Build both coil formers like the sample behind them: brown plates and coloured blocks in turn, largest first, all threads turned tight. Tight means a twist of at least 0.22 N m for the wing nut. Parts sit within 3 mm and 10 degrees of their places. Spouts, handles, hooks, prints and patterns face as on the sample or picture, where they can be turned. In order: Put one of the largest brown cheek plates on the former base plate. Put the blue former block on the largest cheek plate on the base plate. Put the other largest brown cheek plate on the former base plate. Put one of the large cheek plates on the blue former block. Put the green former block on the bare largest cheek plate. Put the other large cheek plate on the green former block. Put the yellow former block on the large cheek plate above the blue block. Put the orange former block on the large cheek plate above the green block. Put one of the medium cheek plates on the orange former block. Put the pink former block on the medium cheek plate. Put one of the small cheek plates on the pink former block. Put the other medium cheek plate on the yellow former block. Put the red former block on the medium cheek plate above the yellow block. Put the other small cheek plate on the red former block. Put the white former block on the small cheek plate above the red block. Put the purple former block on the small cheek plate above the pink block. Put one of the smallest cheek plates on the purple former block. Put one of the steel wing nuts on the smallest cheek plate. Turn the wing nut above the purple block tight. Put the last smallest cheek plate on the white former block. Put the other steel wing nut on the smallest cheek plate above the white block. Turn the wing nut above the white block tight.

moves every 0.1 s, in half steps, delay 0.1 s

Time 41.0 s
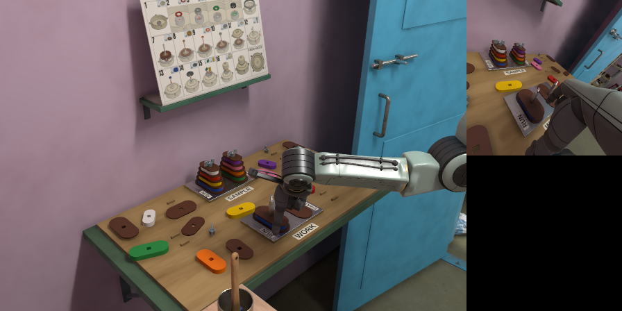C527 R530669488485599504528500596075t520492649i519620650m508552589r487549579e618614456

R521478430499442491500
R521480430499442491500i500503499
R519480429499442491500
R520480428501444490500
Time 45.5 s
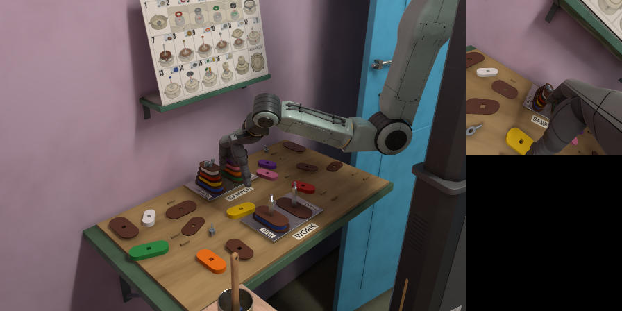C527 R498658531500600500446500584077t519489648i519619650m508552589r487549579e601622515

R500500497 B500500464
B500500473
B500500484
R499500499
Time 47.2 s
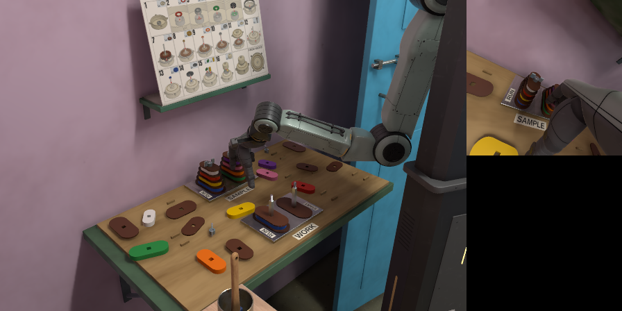C527 R503670545500600500457500590077t519489648i519619650m508552589r487549579e604633517

hold
hold
hold
R497484497500498500500
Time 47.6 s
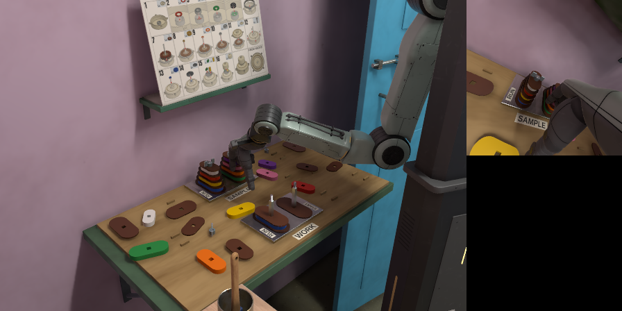C527 R503671545500600500457500590077t519489648i519619650m508552589r487549579e604634517

R491468489500494500500
R472460471499482501500
R454464452499468501500
R438478437499460501500
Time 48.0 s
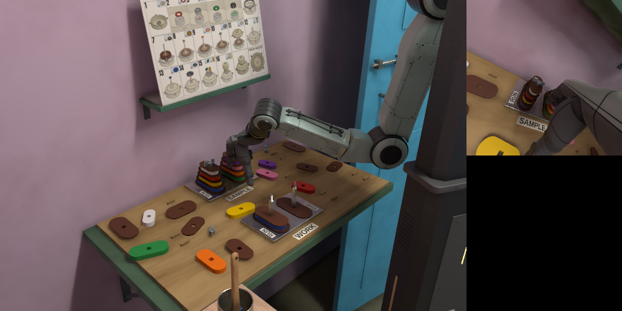C527 R500665542499600499450500587077t519489648i519619650m508552589r487549579e601634517

R428494427497454503500
R428504425497452503500
R428510425496450504500
R428516425496450504500
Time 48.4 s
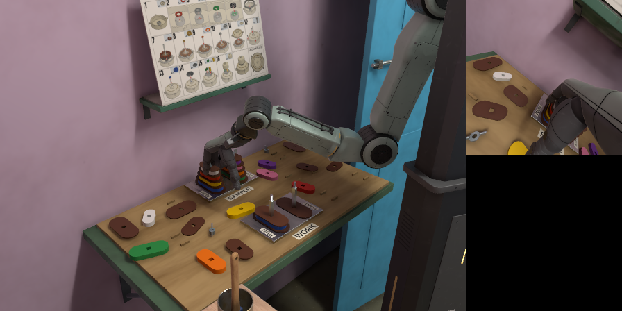C527 R485663527499600498424500566077t519489648i519619650m508552589r487549579e593632516

R430522426494452503500
R430524426494452503500
R427524426494452503500
R427524426494452503500
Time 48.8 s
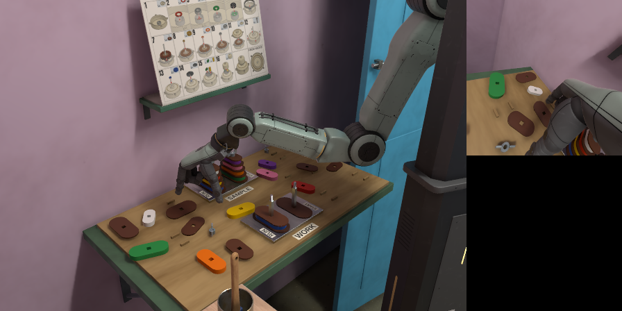C527 R469667510499600495406501533077t519489648i519619650m508552589r487549579e583629514

R428524427494454503500
R431524430494454503500
R434524433496456502500
R441524440496462502500
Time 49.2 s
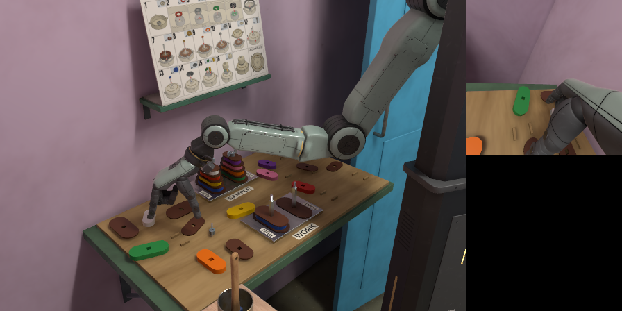C527 R453672494501600492400501497077t519489648i519619650m508552589r487549579e568622512

R450522448496466502500
R459520459496472502500
R471518470496482502500
R484514482497490503500
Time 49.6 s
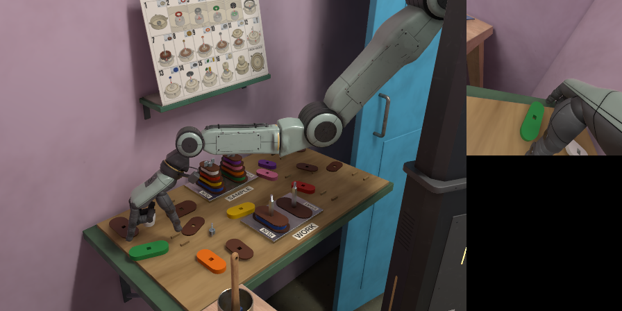C527 R442677482504600491404501471077t519489648i519619650m508552589r487549579e553611510

R494506495499496501500
hold
hold
hold
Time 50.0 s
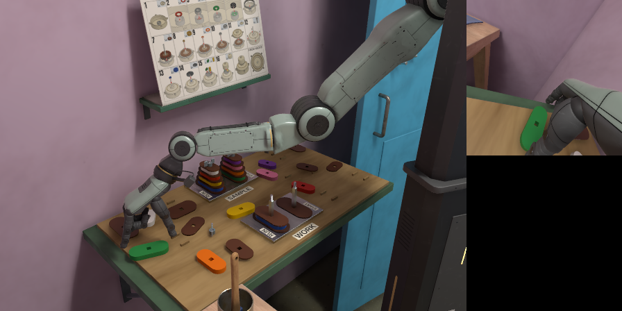C527 R440679479503599490406500466077t519489648i519619650m508552589r487549579e549608509

hold
R500514500
R499526499
R500532500
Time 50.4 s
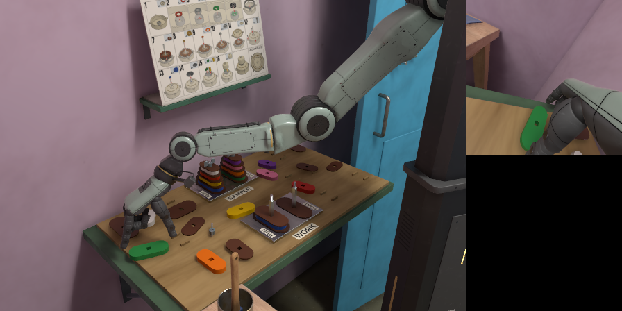C527 R440679479503599490406500467077t519489648i519619650m508552589r487549579e549608509

R500532500t500505501i500501500
R500524500t500508501i500498500
R500514500
Rt500505500i500497500
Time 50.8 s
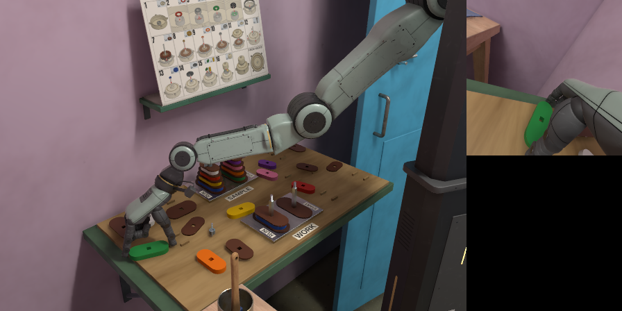C527 R439686479504599490406500467073t519493649i519619650m508552589r487549579e546606509

Rt500504501i500497501
Rt500513502i500487503m500500497r500500497
Rt501523502i501478503m500500496
Rt501525502i501476503r500500496
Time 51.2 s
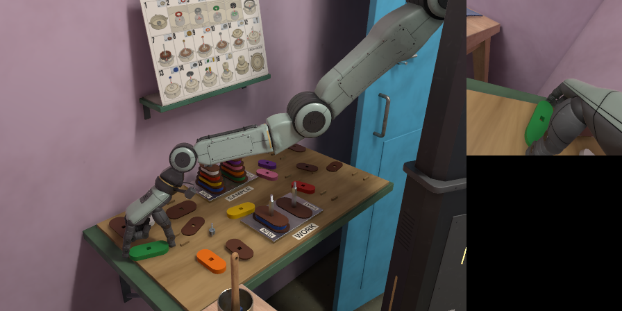C527 R439687479503599490406500467070t519496649i519617651m508552588r487549579e546605509

Rm500500496r500500497
R501500499t501525502m500500496r500500497
R504486501i501478502m500500496r500500497
R509470503500502500500m500500496r500501497
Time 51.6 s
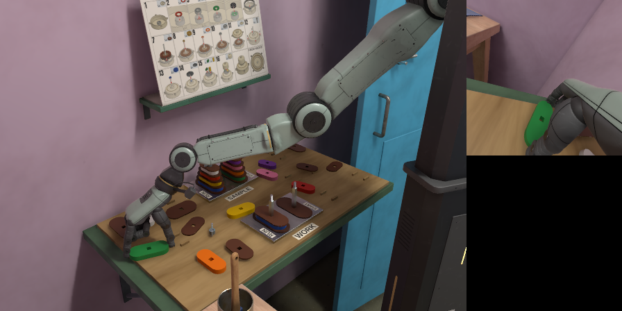C527 R440687479503599490406500467068t519496649i519616651m508552583r487549574e546606509

R519462509500506500500
R533462514500510500500m500500496r500501497
R539464517500512500500
R547468520500514500500m500501498r500501497
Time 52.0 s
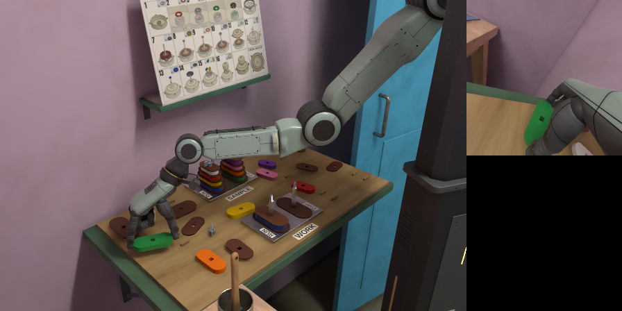C527 R444680481503599490404500471068t520497649i519615651m508552579r487550571e555613510

R555470524500518500500
R560472526500520500500
R570472530501522499500
R580474534500526497500
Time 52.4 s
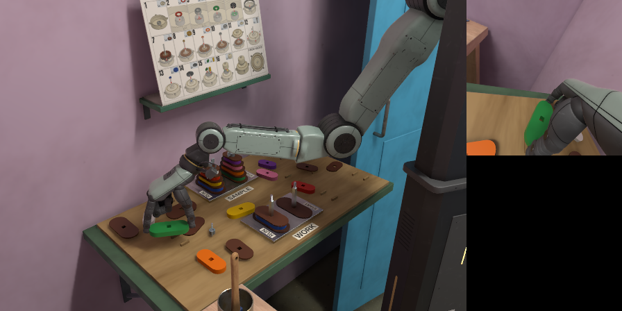C527 R453673485501599489402499482068t520497649i519615651m508553577r487551568e569623512

R588474538500530497500
R591476541501530499500
R593476541501530499500
R596478541500532497500
